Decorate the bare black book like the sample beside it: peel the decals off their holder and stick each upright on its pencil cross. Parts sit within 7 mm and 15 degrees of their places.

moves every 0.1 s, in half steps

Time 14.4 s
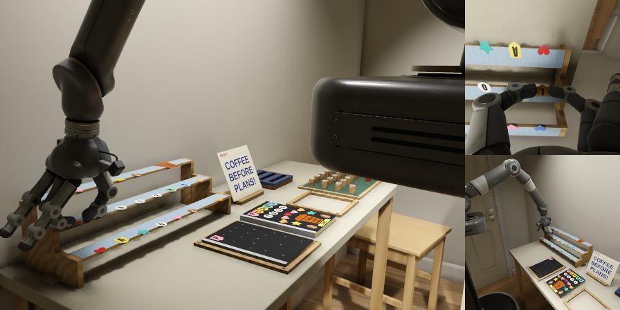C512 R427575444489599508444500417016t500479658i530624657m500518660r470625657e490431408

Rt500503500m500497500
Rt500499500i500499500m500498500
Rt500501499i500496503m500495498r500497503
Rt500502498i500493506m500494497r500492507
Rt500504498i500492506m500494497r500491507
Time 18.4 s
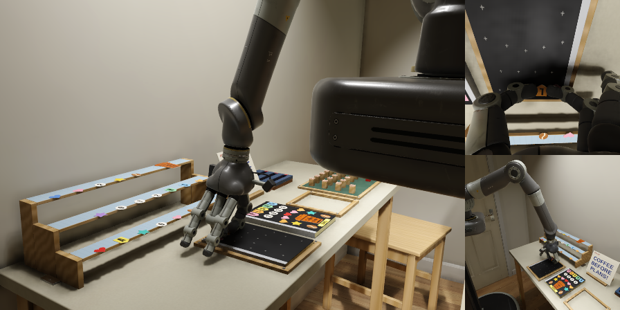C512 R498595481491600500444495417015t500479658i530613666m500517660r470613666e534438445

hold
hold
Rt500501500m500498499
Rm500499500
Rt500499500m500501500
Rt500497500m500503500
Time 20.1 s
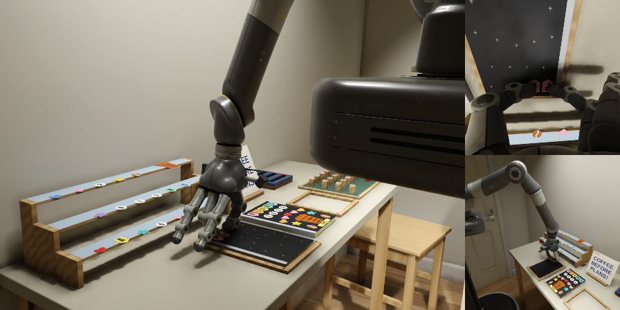C512 R495594479493600494444491417022t500477657i530621660m500521661r470621660e532439445

R502514499i500504496
R501508502
Rt500499502
R499506498
Rt500498503
hold
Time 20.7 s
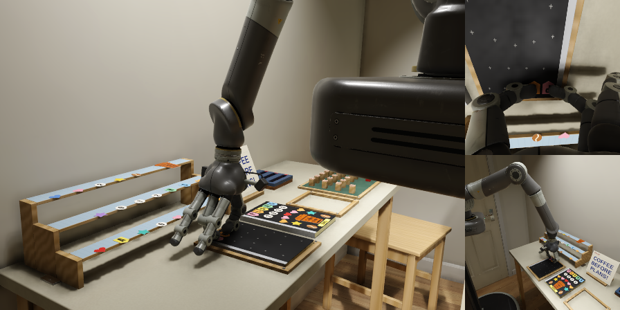C512 R495595479493600495444492417021t500478656i530621661m500521661r470624657e531441445

R499502498t500498503
R499484498
R492464492501500502500t500498503
R471446478503500503500t500499501e483450470
R447442462505500502500t500500499
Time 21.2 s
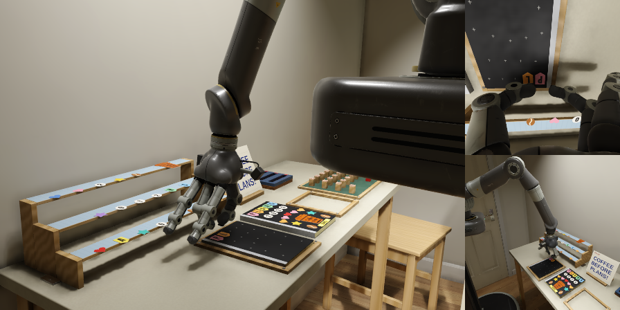C512 R490586475492600497444493417023t500476659i530621661m500521661r470624657e530434442

R429452452504500500500t500501499
R423466446504500500500t500501499
R422476444505500502500
R421484442505500502500
R418490441505500502500
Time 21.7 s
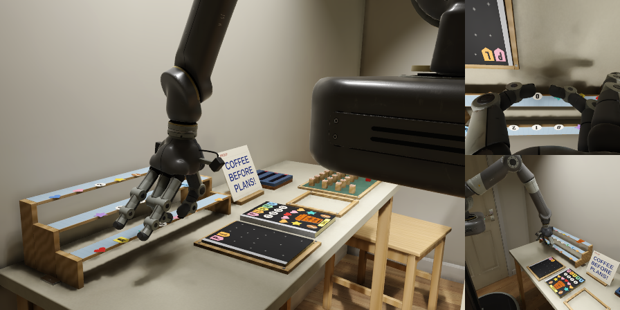C512 R468579460491600502444496417022t500476658i530621661m500521661r470624657e515425428

R419496443505500502500
R423504446505500502500
R429512450505500502500
R443522459505500502500
R462528473
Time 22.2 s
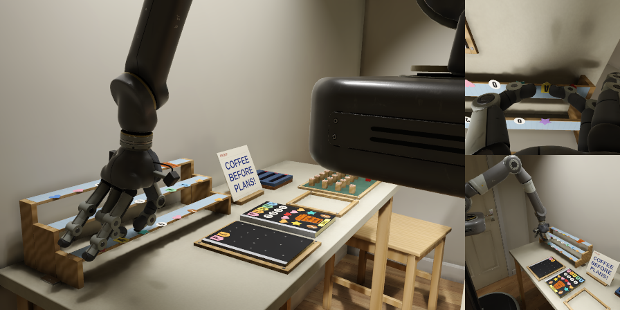C512 R449582447489599507444499417022t500476658i530621661m500521661r470624657e499427416

R482528488503500501500
R497522497
R502512499
hold
hold
Rt500504500i500504496m500495500
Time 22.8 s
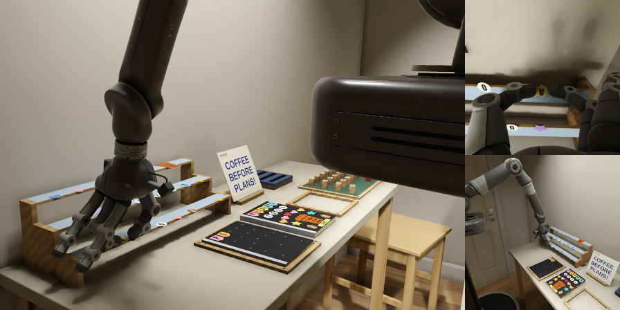C512 R448585446489599508444500417021t500477658i530621661m500521660r470624657e495430415

hold
Rt500504500
R500504500t500503500m500497500
Rt500500499i500504496m500498499r500499501
Rt500501499i500501499m500495498r500494505
Rt500502498i500496503m500494497r500493506
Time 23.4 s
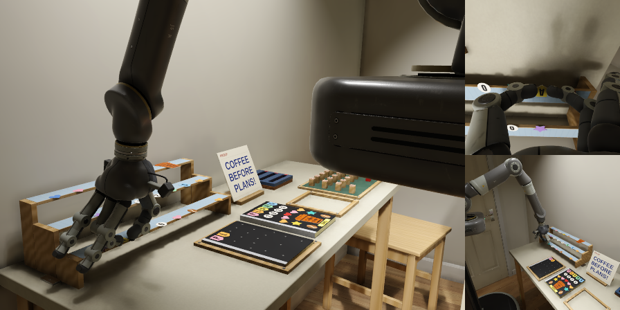C512 R448586446489599508444500417015t500479657i530619662m500517659r470622660e495430415

Rt500503499i500494505m500494498r500492506
Ri500493505r500492506
R500500500i500496503r500492506
R500498500i500497502r500492505
R501496502t500504499i500496502r500492505
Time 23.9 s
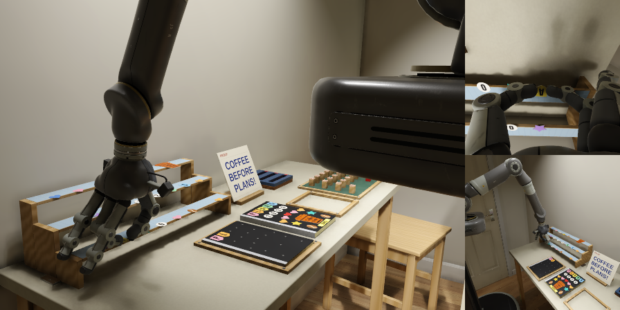C512 R448585446489599507444500417015t500479658i530610669m500516660r470612667e495430415

R503494501i500498501r500492505
R503492501i500497502m500494497r500492505
R501490502i500494503m500495498r500492505
R500486500i500496502m500496498r500492505
R500486500i500499500
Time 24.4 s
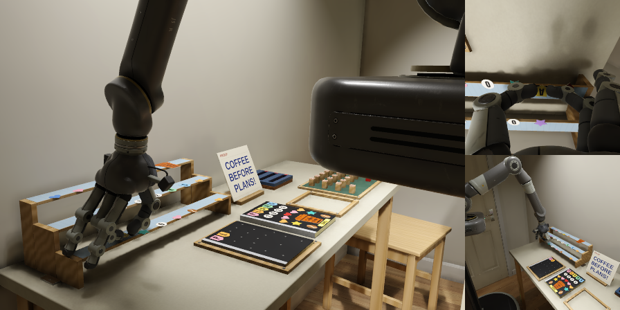C512 R448582447489599507444500417015t500479658i530603673m500517660r470602673e497428415

R500490500i500499500r500498501
hold
hold
R503498501
R515488511t500502499i500501499r500502498
R532478523i500504498m500496499r500504497
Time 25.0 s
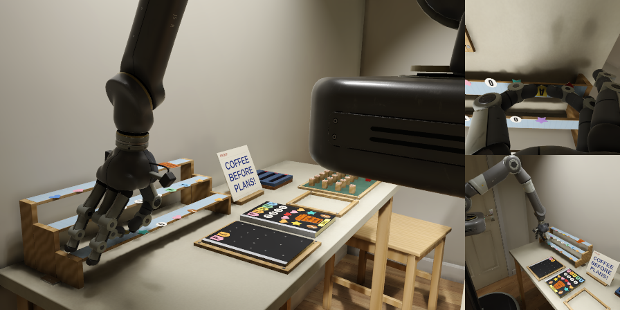C512 R449580447489599508444500417015t500479658i530602673m500517660r470601673e498426415

R556480544498500501500i500505497m500497499r500506496
R576488557496500500500i500506497r500506497e556488545
R585496566r500505497e562494549
R587502565497500497500e564502553
R586508563495498498500i500502499r500502499e565508555
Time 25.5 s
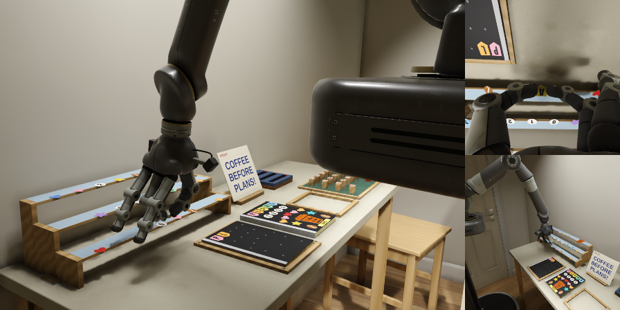C512 R470578462490599505444498417015t500479658i530609669m500517660r470608669e514423426

R585512566i500502499r500502499e566514552
R586518563497500499500i500502499r500502499
R583522562497500497500i500501499
R578532560497500499500i500502498r500501499
R572540556497500499500
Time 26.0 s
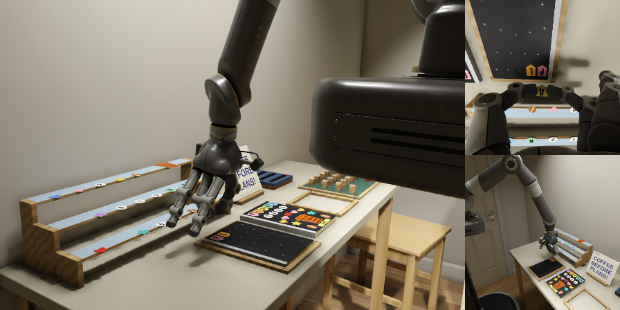C512 R493583480491600502445496417015t500479658i530611668m500517660r470611667e532429440

R557546543497500499500i500501499r500502499
R538548527497502499500
R516540513
R504528505
R500514500
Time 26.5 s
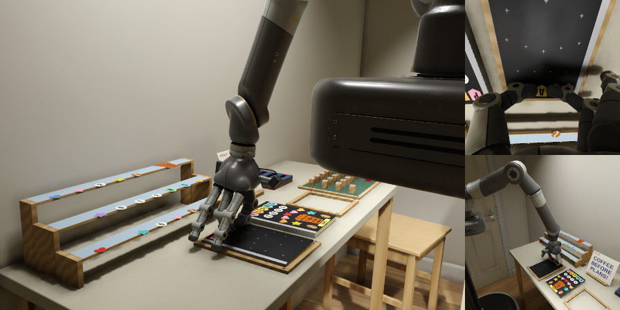C512 R502595486491600499444494417015t500479658i530612667m500517660r470613666e538440447

hold
hold
Rt500501500m500498499
Rt500500499m500499500
Rt500498500m500502500
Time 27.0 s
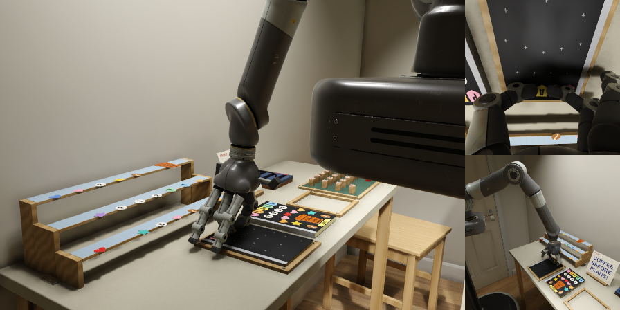C512 R502595486491600500444495417015t500479658i530612667m500517660r470613666e537440447

Rt500497500m500503500
Ri500502499m500504500r500501499
hold
Rt500498500i500501499m500502500
hold
R500496500
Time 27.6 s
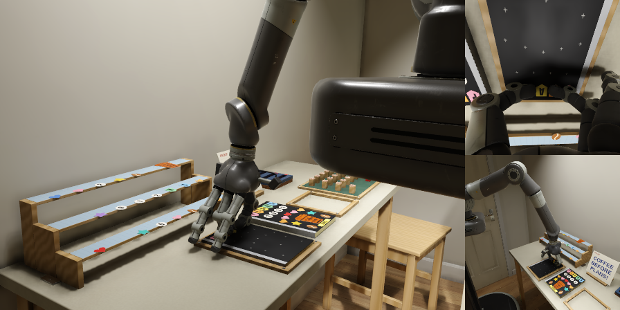C512 R502595486491600500444495417022t500476657i530613666m500521660r470614666e537440447

R500490500t500500501i500503498r500504498
R494488496497500499500i500507495r500507495
R479494487490498498500t500501500i500509494r500508494
R477504486489498496500i500507494r500506495
R488512492495500498500i500505496r500504496
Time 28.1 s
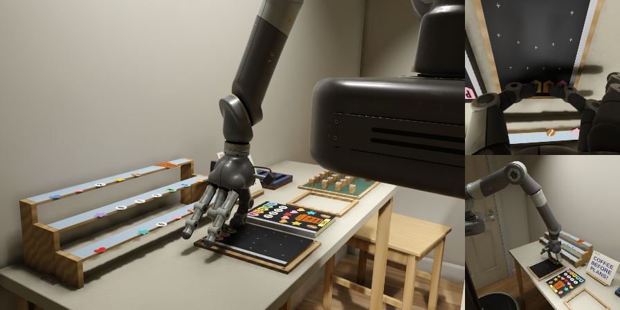C512 R499594484493600495445492417022t500476658i530621660m500521660r470622659e536441447

R497514499i500503497r500502498
R500510500r500502498
R499508498r500505496
Rt500499502
Rr500503497
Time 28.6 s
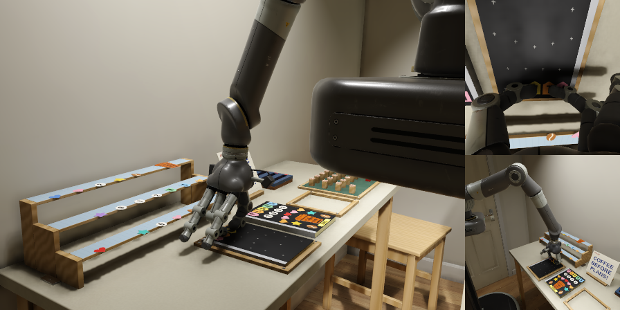C512 R499595484493600495444492417020t500478656i530624657m500521660r470624658e535442447

Rt500498503
hold
R498496496t500497503
R499478498501500502500t500497503
R493452503503500501500
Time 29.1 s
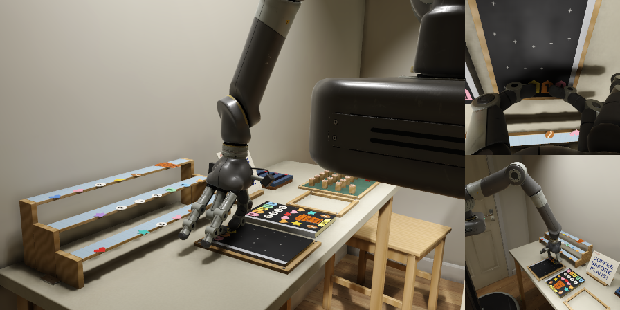C512 R499593484493600495444492417022t500476659i530624657m500521660r470625657e536440446

R482426508505500502500t500500499
R465420515505500502500t500501499
R446430527505500502500
R432446534505500502500e465486480
R423462538505500502500
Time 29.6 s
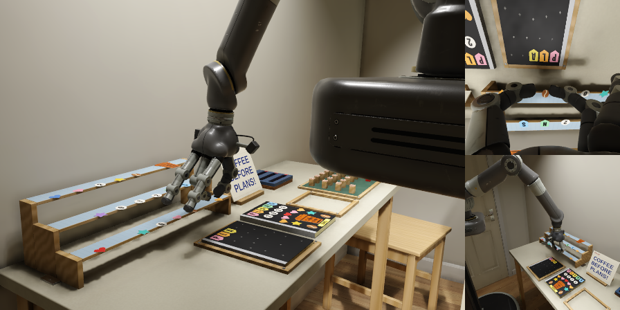C512 R487575490491600500445495417022t500476658i530624657m500521660r470625657e532429440

R419476539507500501500
R421490540507500501500
R430502534505502502500
R445512528506502504500
R464520518505500502500
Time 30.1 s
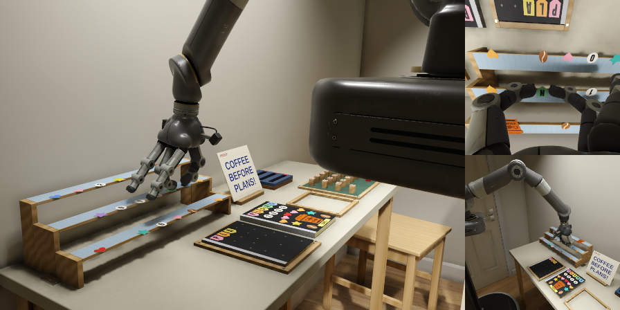C512 R467572500489599506444498417022t500476658i530624657m500521660r470625657e521437439

R486522508505500502500
R498518501
hold
hold
hold
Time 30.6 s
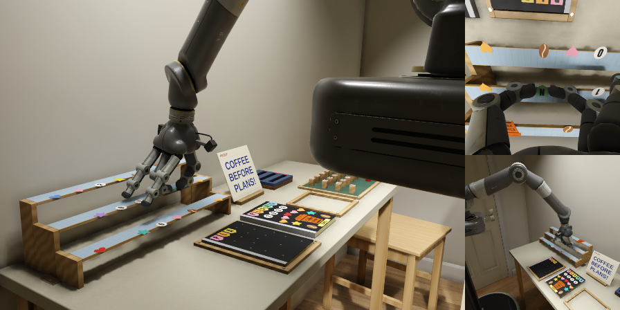C512 R465575501488599508444500417021t500477658i530624657m500521660r470625657e520440440

Rt500504500m500495500
hold
Rt500504500
Rt500503500m500500501
Rt500499500m500499500
Rt500501499i500497503m500496498r500496503
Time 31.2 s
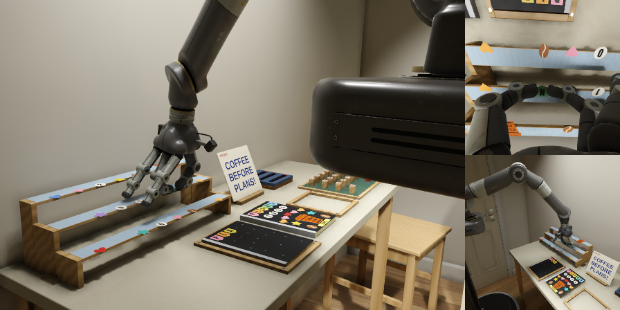C512 R465575501488599508444500417015t500480658i530624657m500518660r470625657e520440440

Rt500502498i500493506m500494497r500493506
Ri500493506r500493506
Rt500503499i500492506m500494498r500492506
Ri500492506r500492506
Ri500492506r500492506
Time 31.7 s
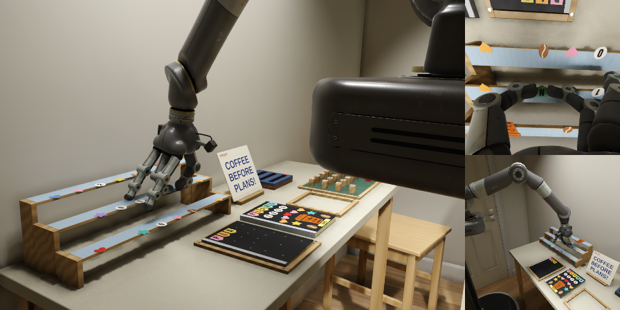C512 R465576501488599508444500417015t500479657i530615665m500517659r470616664e520440440

R500500500i500492505m500494498r500492505
R501498502i500492505r500492505
R503496501t500504498i500492505m500494497r500492505
R503494501i500492505r500492505
R500492500i500492504r500492505
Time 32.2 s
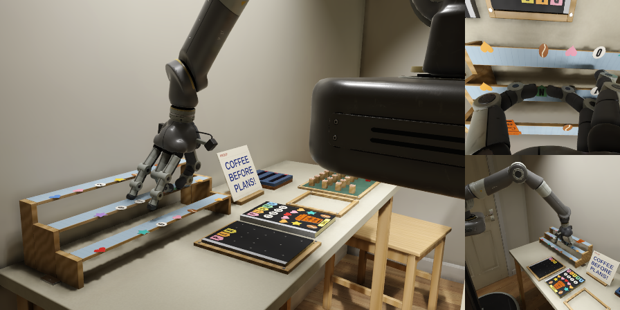C512 R465575501488599508444499417015t500479658i530603672m500517660r470609669e520439440

R500488500i500494503r500492505
R500486500i500496502r500492505
R500486500i500496502r500491504
hold
hold
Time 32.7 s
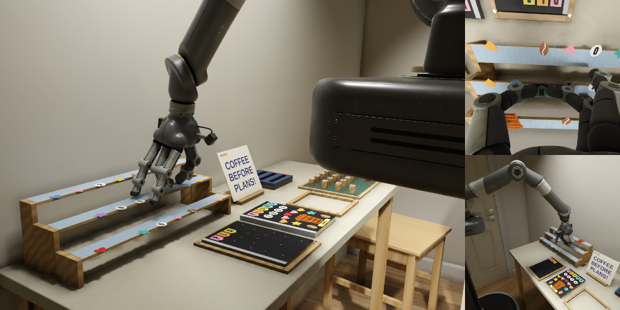C512 R465571501488599508444500417015t500479658i530596676m500517660r470596675e520437439

hold
R515490496t500504499m500495498
R534480492497500499500t500503499i500503498r500502499
R560486487i500505497m500496498r500505498
R584502484497498499500t500502499i500508496m500496499r500507497
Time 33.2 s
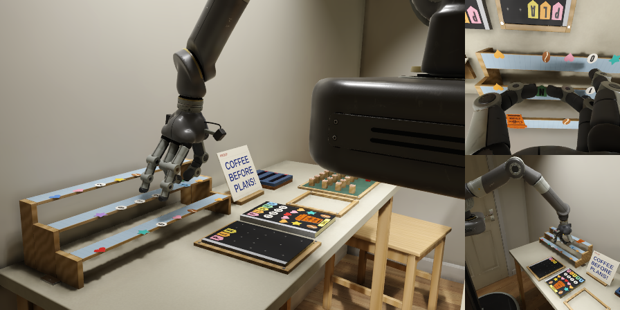C512 R473569500489599507444499417015t500479658i530597675m500517660r470597675e525432439

R592516480495498498500i500508496m500497499r500508496
R590528481495500498500i500508496r500508496
R585540481495500498500i500507496r500507496
R582548482495500498500i500506497r500506497
R570558485i500504497r500504497
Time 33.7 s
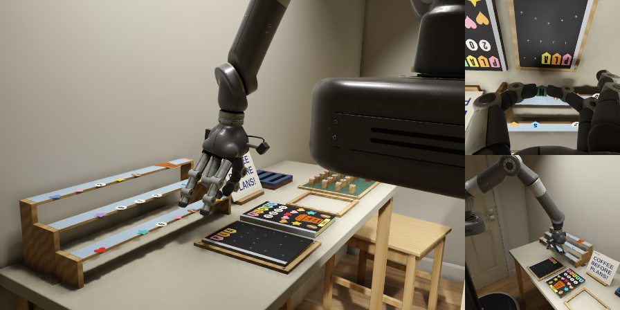C512 R497578494490599503445497417015t500479658i530608669m500517660r470608669e538431442

R556566489496500500500i500503498r500503498
R535564491495500498500r500502498
R520556496
R507542497499500498500i500502499r500502499
R502526499
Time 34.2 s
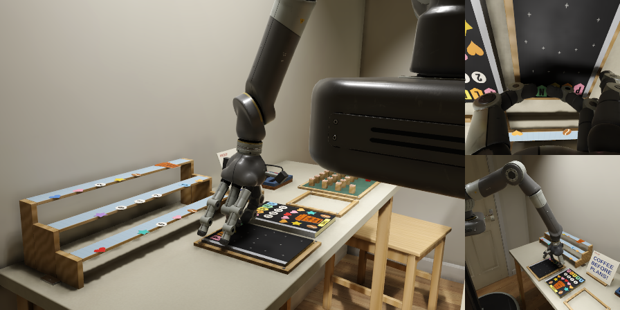C512 R506594492491600500444495417015t500479658i530611667m500517660r470611667e542441448

R500512500500500500500
hold
hold
Rt500501500m500499499
Rt500501500m500499500
Rt500498500m500502500
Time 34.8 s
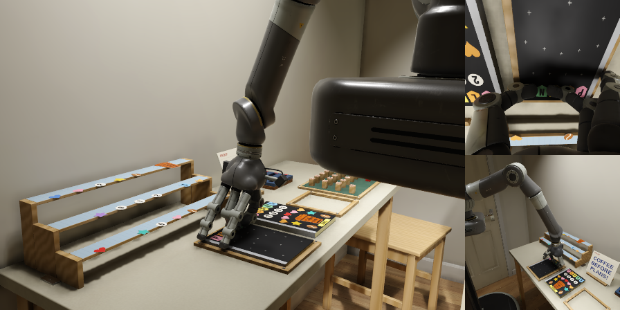C512 R506595492491600500444495417015t500479658i530613667m500517660r470612667e541442449

Rt500497500m500503500
Rt500496500
hold
Rm500501500
Rt500498501
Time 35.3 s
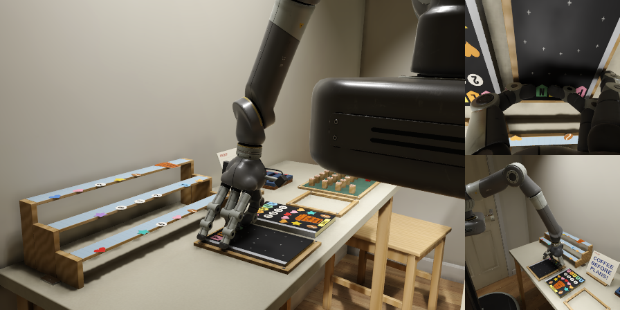C512 R506595492491600500444495417021t500476657i530613667m500520660r470612667e541442449

R501496502t500498501
R501488502t500498501
R491488495497500499500t500500501i500503498m500501500r500503497
R479494487490500498500t500501500i500507494r500508494e479504496
R477502486489500496500i500509493r500510493e478512499
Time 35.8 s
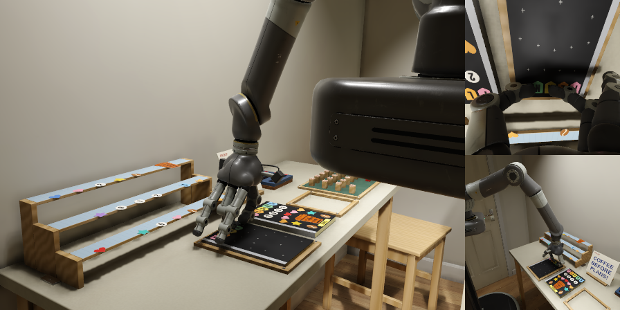C512 R504593490492600495444492417022t500476658i530616664m500521661r470617663e540442448

R486512493i500508493r500508494e488516503
R499516498t500501500i500506495r500505496e495514504
R501510502e499508503
R500508500r500502498e501504502
R499508498e501506502
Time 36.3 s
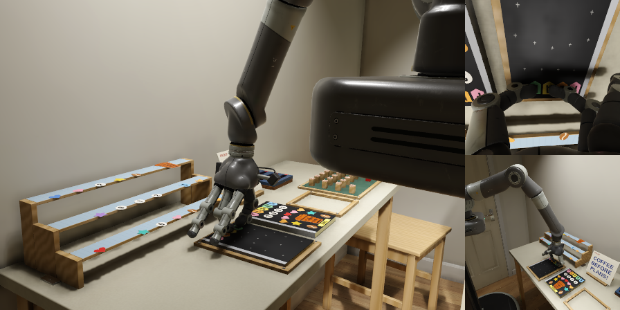C512 R503595490493600495444492417020t500478656i530624657m500521661r470624658e538444448

Re501506502
Rt500498503
hold
R499496498t500497503
R499478498501500502500t500497503
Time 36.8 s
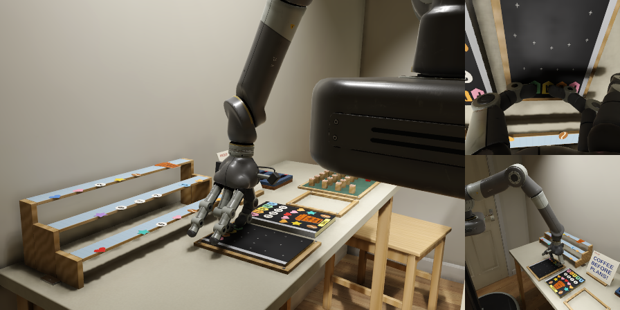C512 R503594490493600495444492417022t500477658i530624657m500521660r470624657e538443448

R493452505503500503500
R483424512503500503500t500500499
R468420522505500502500t500501499
R452430536505500502500
R439446546505500502500
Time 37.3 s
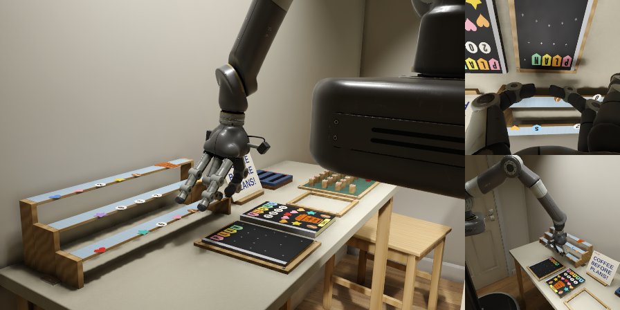C512 R494576496491600500444495417022t500476658i530624657m500521660r470624657e538432443

R431462553505500502500
R428478555507500501500
R429490552507500501500
R436502545507502501500
R452514536506502504500
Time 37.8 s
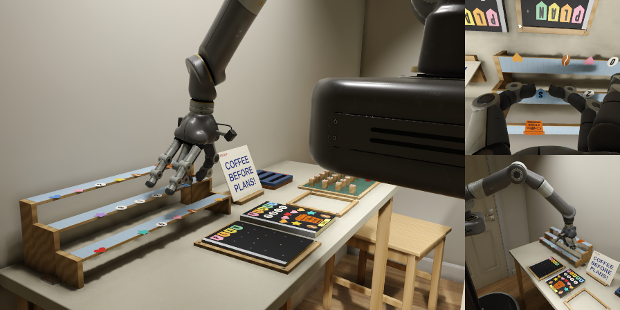C512 R476572510490599505444498417022t500476658i530624657m500521660r470624657e528440444

R469520524506500504500
R487522510
R498516501
R503508501
hold
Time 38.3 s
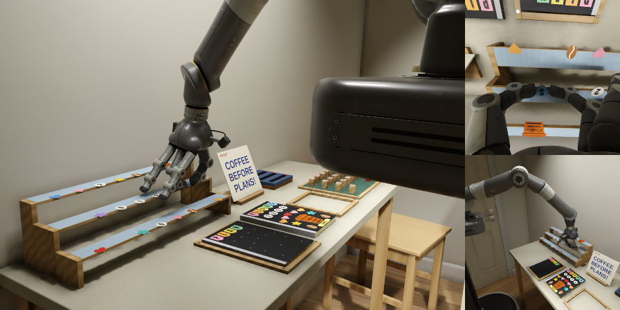C512 R473575513488599507444500417021t500477658i530624657m500521660r470624657e526445445

hold
hold
Rt500504500m500495500
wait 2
Rt500503500m500500501
Rt500499500m500499500
Rt500501499i500496503m500496498r500496503
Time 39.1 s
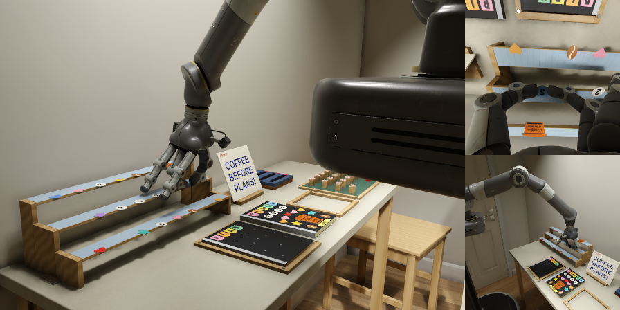C512 R473575513488599508444500417015t500480657i530624657m500518660r470624657e526445445

Rt500502498i500493506m500494497r500493506
Rt500502499i500493506r500492506
Ri500492506m500494498r500492506
R502504499i500492506r500492506
R502502499t500503499i500492506r500492505
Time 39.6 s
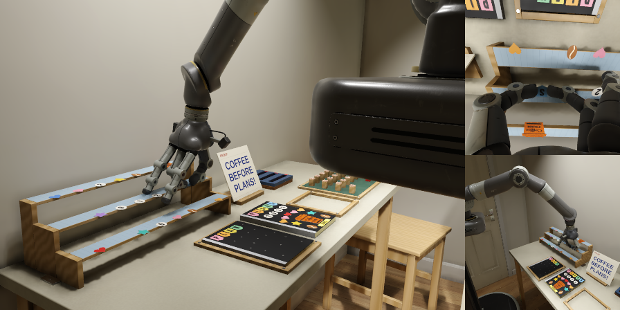C512 R473576513488599507444500417015t500479657i530613666m500517659r470615665e526445445

Ri500492505r500492505
R502500499i500492505m500494498r500492505
R502498499i500493504r500492505
R503494501i500493504r500492505
R502492499t500504498i500494503m500494497r500492505
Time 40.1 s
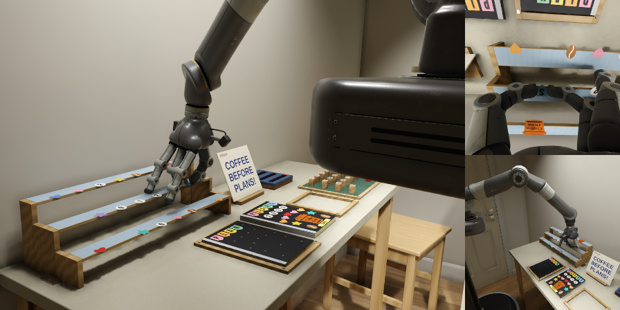C512 R473574513488599507444499417015t500479657i530602673m500517660r470607669e526445445

R500488500t500503499m500496498r500492504
R500484500r500494504
R500486500i500500499
Ri500502499r500499501
hold
hold
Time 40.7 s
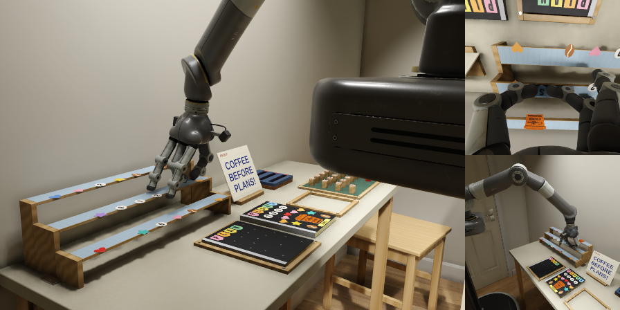C512 R473572513488599507444499417015t500479658i530601673m500517660r470601673e526442444

R513488494t500502499i500502499r500502499
R529480487499500498500i500504498r500504498e511468491
R556486478497500499500i500506496m500497499r500506497e525460493
R577502471i500506496r500506496
R587518469496500500500i500505497r500505497
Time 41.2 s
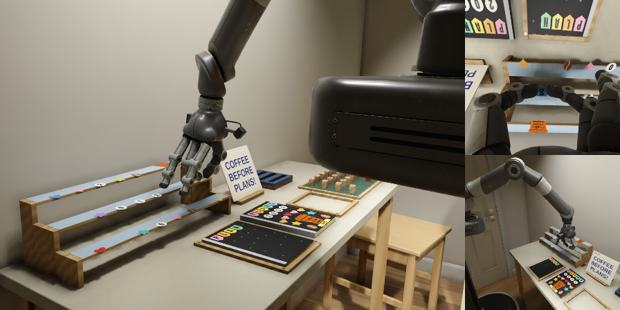C512 R485570508489599507444499417015t500479658i530606670m500517660r470606671e532434443

R584528466495500498500
R578540469495500498500
R572550471495500498500i500501499r500502499
R564560477495500498500i500501499
R549566483i500502499r500502499
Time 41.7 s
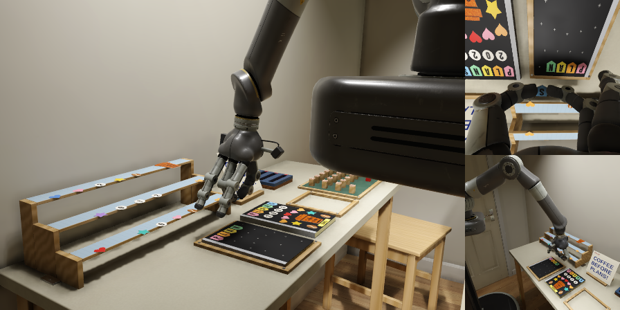C512 R506582500490599502444496417015t500479658i530610668m500517660r470611668e543435446

R529562487497500499500i500502499r500501499
R516554491497500497500
R507540497i500501499r500501499
R503526501
R500510500
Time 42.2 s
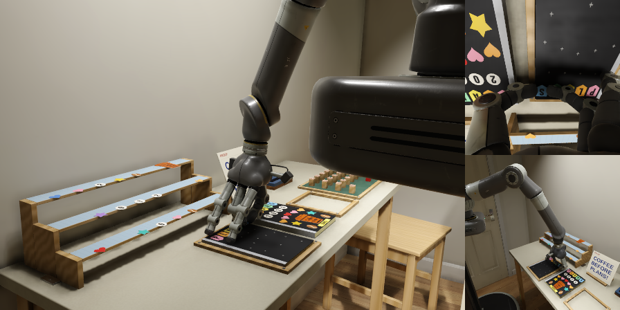C512 R510595498491600500444495417015t500479658i530613666m500517660r470612667e544444450

hold
R499502498500500500500
hold
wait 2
Rt500501500m500498499
Rt500501500m500499500
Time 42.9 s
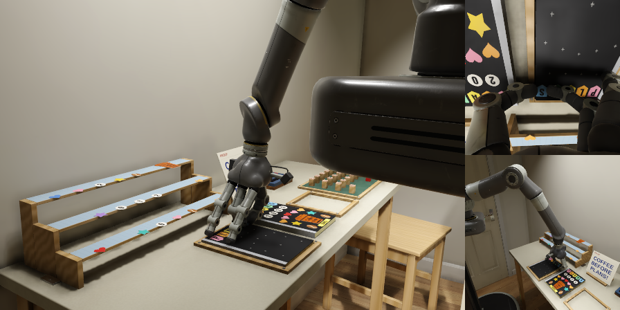C512 R510595498491600499444495417015t500479658i530613666m500517660r470612667e544444450

Rt500499500m500501500
Rt500497500m500503500
Rt500495500m500505500
Rm500504500
hold
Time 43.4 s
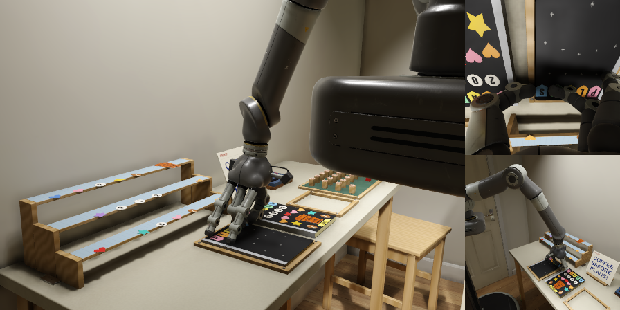C512 R510595498491600499444494417023t500475658i530613666m500521660r470612667e544444450

Rt500499500
R498498501
R498490501
R495486498497500499500
R484492487492498497500i500504497m500501500r500505497
R476500484490498498500i500508494r500508494
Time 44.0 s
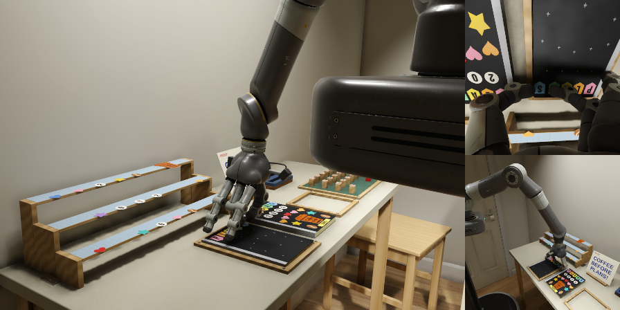C512 R509593496492600496445493417024t500475658i530613666m500522660r470613666e543444450

R485510489495500498500i500509493r500509493
R496516495i500508494r500507494
R500512500i500505496r500505495
R500508500t500500501r500503497
hold
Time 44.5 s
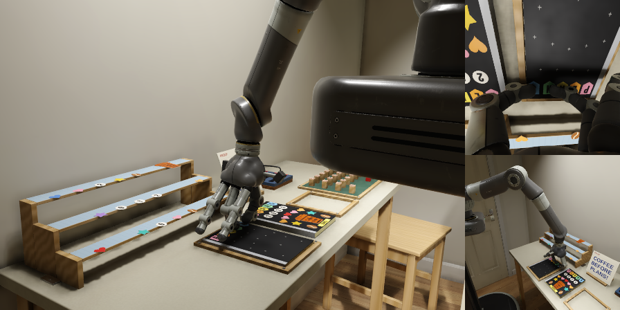C512 R507595495493600495445492417024t500476656i530623658m500523661r470623658e541446450

Rt500499502i500502498
Rt500499503
hold
R499498498t500498504
R497478497
R485454496501500502500
